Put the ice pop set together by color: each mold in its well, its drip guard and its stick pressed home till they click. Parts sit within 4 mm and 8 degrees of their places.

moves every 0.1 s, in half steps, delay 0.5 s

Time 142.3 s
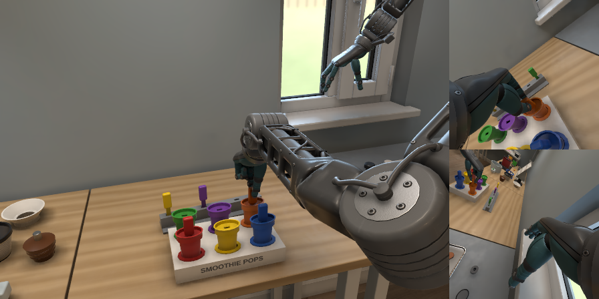C524 R597572530500600500400500500096t515488623i521606624m504606625r487607622e675453521 L513610432496600500527501404001t516465625i516443626m506455564r490458557e543556321

Lt500504500i499496500
Lt500510499i499489499m500500502r500501502
Lt499510499i499489499m500502504r500501505
Lt499506499i499492499m500502505r500502506
Lt499501500i500498500m500502505r500501506
Lm500501504r500501505
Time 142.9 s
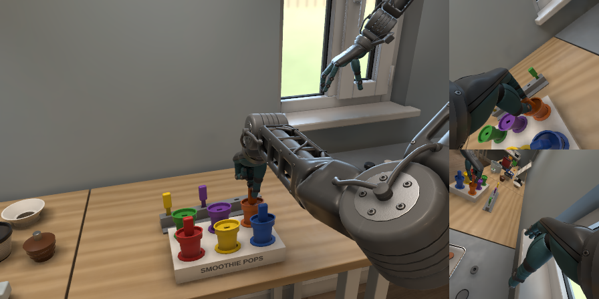C524 R597572530500600500400500500096t515488623i521606624m504606625r487607622e675453521 L513610432496600500528501404004t516467625i516442626m506455564r490458557e543556321

Li500501500m500500502
Lm500500502
Lm500500502
L500496500
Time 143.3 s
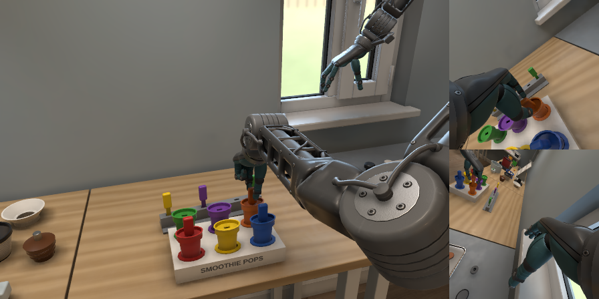C524 R597572530500600500400500500096t515488623i521606624m504606625r487607622e675453521 L513610432496600500528501404017t516476624i515431625m506457568r490459562e543556321

L500486500m500499502
L500478500
L500470500
L498470507m500499501e488486503
L494474518499502498500
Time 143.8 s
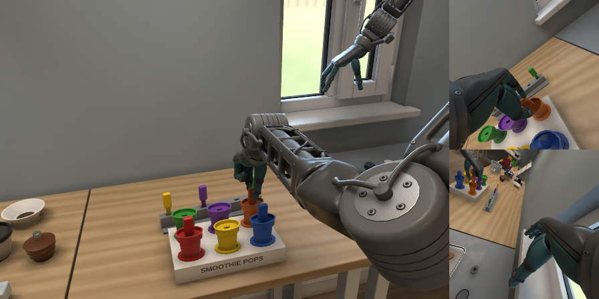C524 R597572530500600500400500500096t515488623i521606624m504606625r487607622e675453521 L513610432496600500528501404015t515475625i515431625m506458572r490460566e543556321

L494484524499504496500
L495498522499504496500
L498508515499504498500
L498514507
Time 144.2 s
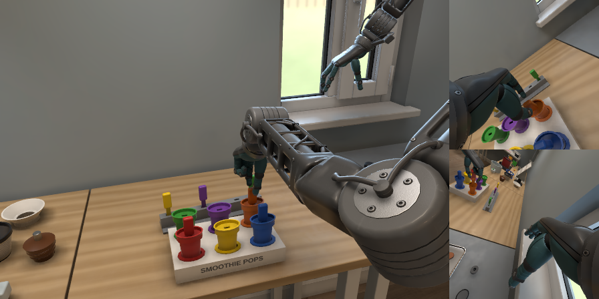C524 R597572530500600500400500500096t515488623i521606624m504606625r487607622e675453521 L513604432496600500528501404016t515475625i515431625m507457573r490460566e542554321

L500516500
L503522495
L502522493
L504528491498500499500
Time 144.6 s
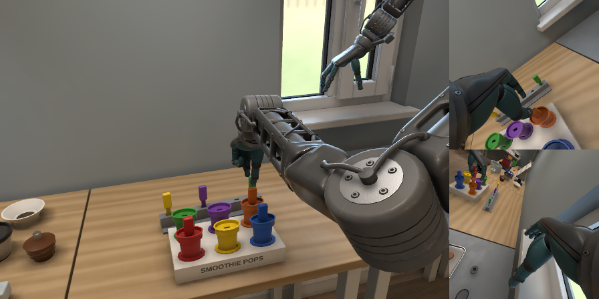C524 R597572530500600500400500500096t515488623i521606624m504606625r487607622e675453521 L512602436498600499525500403016t515475625i515431625m507457574r490460566e540554326

L506530490
Lt499503501
Lt498504501
Lt498505502
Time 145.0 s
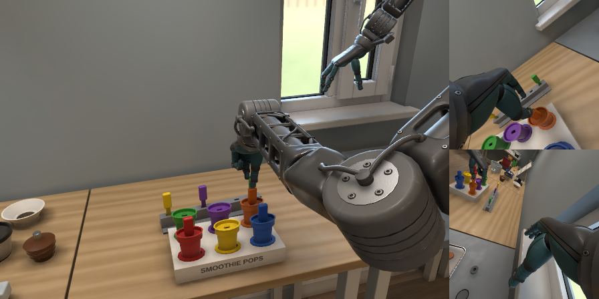C524 R596572530500600500400500500096t515488623i521606624m504606625r487607622e675453521 L511605437498600500525500403015t516474624i515431625m507457574r490460566e540555326

Lt498506502
L505518497t498507502
L502502501
L495482505502500501500t498507502
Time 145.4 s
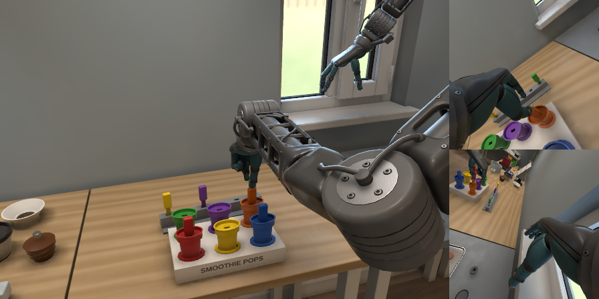C524 R596572530500600500400500500096t515488623i521606624m504606625r487607622e675453521 L511605436499600499525499403012t516471623i515431625m507457574r490460566e540555326

L481464507t498504501
L450460507502498501500t500499500
L412476512501496502500t501496499
L387490517500494500500
L379496519500494500500
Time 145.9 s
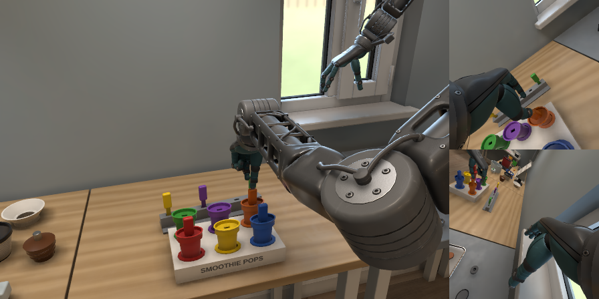C524 R597572530500600500400500500096t515488623i521606624m504606625r487607622e675453521 L511603437499600498525499403019t514478625i515431625m507457574r490460566e540554327

L376500517501494502500
L376502516501492502500
L384510515501492502500
L398524514501494502500
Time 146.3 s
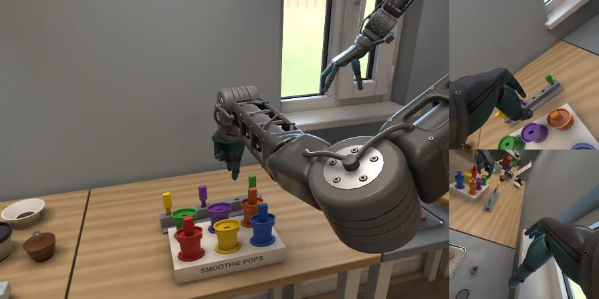C524 R597572530500600500400500500096t515488623i521606624m504606625r487607622e675453521 L494598439498600499527499404017t514476625i515431625m507457574r490460566e535552334

L426542511498496501500
L456554507499496502500
L480552503
L494542500
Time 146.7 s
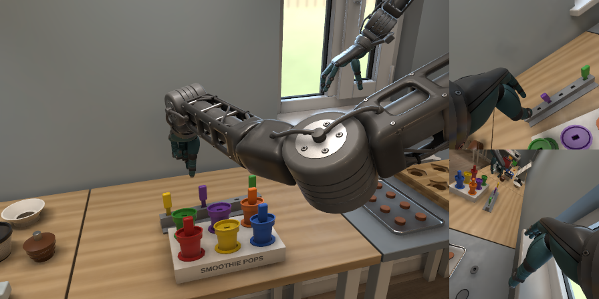C524 R597572530500600500400500500096t515488623i521606624m504606625r487607622e675453521 L468598443499600499532500405016t515475625i515431625m507457574r490460566e530549350

L498524499500498500500
L498510501
hold
hold
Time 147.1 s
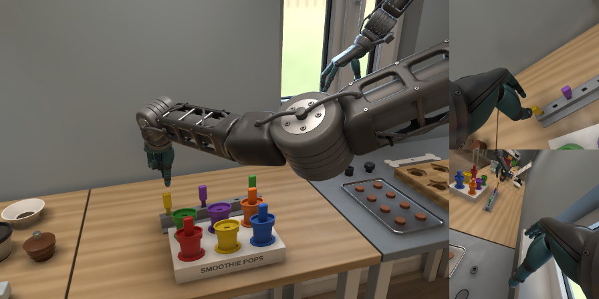C524 R597572530500600500400500500096t515488623i521606624m504606625r487607622e675453521 L457608444498600499534499406016t515475625i515431625m507457574r490460566e530548363

hold
hold
L502516499500502500500t500495500i500505500
L502530499
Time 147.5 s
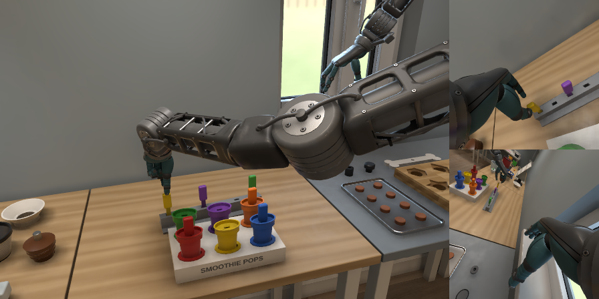C524 R597572530500600500400500500096t515488623i521606624m504606625r487607622e675453521 L456611444498600499535499406016t515475625i515431625m507457574r490460566e531549365

L502534499500502500500t500495500i500505500
L498526501t500495500i500505500
L498518501t500495500i500505500
L500510500t500495500i500505500
Lt500495500i501506500
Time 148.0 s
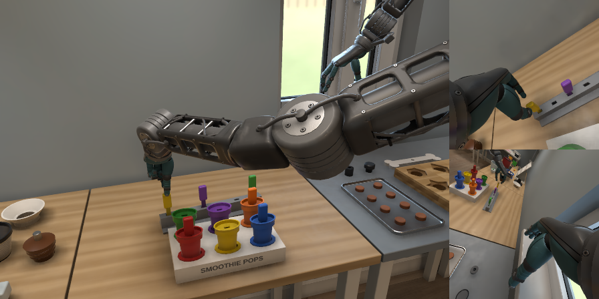C524 R597572530500600500400500500096t515488623i521606624m504606625r487607622e675453521 L457615444499600499534499406012t515472625i515435626m507457574r490460566e532550366

Lt500495500i501506500
Lt500497499i500503499
L500502500t501493497i501507497m500500498r500500498
Lt501491497i501508497m500500497r500500497
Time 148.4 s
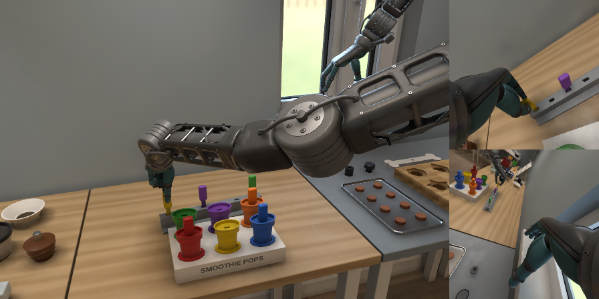C524 R597572530500600500400500500096t515488623i521606624m504606625r487607622e675453521 L457619444498600499534499406003t515467625i516440626m507457574r490460566e532550369

L501496502t501490497i502509497m500500497
L500472500m500500497r500500497
L500444500m500500497r500500497e485484467
L501414496i501509497m500500497
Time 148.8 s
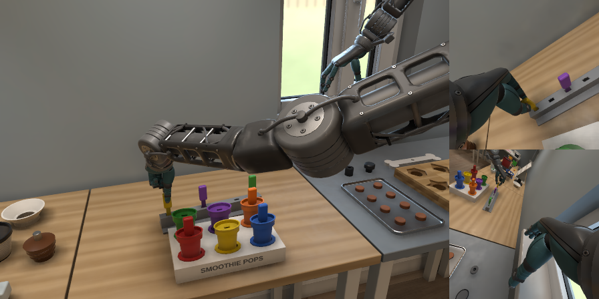C524 R597572530500600500400500500096t515488623i521606624m504606625r487607622e675453521 L457619444498600499534499406001t515465624i516442626m507456573r490460565e532550369

L508394492500502500500m500500497r500500497
L528396474500504500500
L550414454499506498500m500500497r500499498
L571452432499506498500
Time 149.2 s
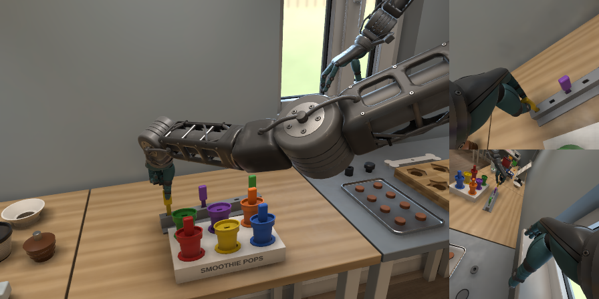C524 R597572530500600500400500500096t515488623i521606624m504606625r487607622e675453521 L457613445498600499534499406000t515465624i517442626m507456570r490460562e531549365

L585484422501506498500
L593500418501506498500m500499498r500499499e534500377
L591502419499506498500
L584504425499506498500
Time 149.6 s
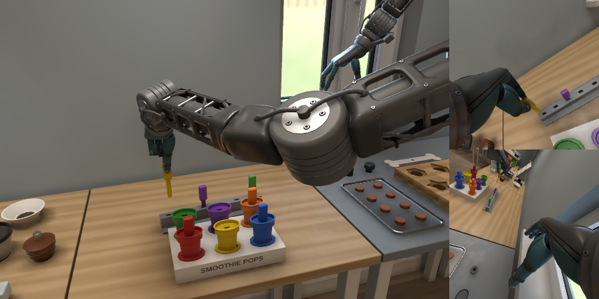C524 R597572530500600500400500500096t515488623i521606624m504606625r487607622e675453521 L462592439498600498531499405000t515465624i516442626m507456567r490460559e529545349

L575506431r500499499
L560510445499504498500
L545516457
L527518477
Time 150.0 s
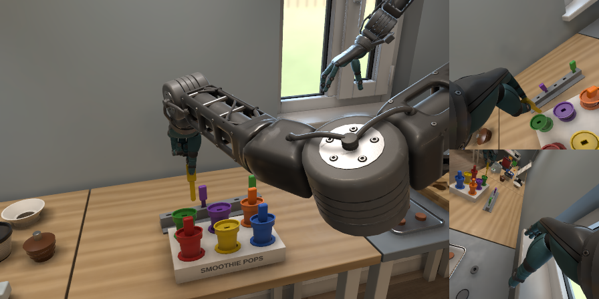C524 R597572530500600499400500500096t515488623i521606624m504606625r487607622e675453521 L481589422497600499528500404001t515465624i516442626m507455564r490458558e535545323

L513518488
L505512497
hold
hold
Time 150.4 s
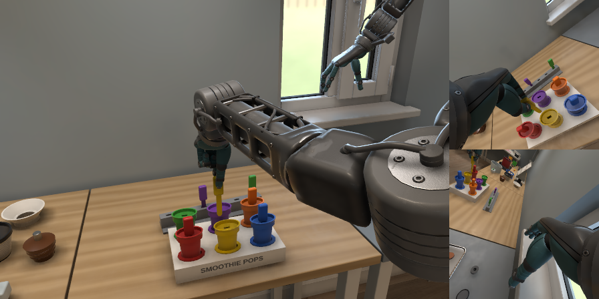C524 R597572530500600500400500500096t515488623i521606624m504606625r487607622e675453521 L495591410497600499525499403001t515465624i516442626m507455564r490457557e543542308

hold
hold
L499504498502498501500
L499510498505496503500
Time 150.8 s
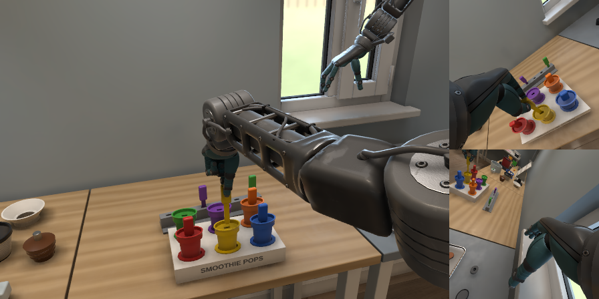C524 R597572530500600500400500500096t515488623i521606624m504606625r487607622e675453521 L497594408498600499525499403001t515465624i516442626m507455564r490457557e545541306

L499510498504496501500
L499508498
L498510499
L500514500
L502512501
hold
